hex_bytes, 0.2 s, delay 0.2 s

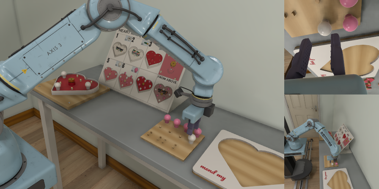R 205 433 614, 0 100 -1, 62 1 79, 34. Base. Camera 1303, 3 47 88, 100 -6 0

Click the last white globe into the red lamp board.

800800800800800800870800800800
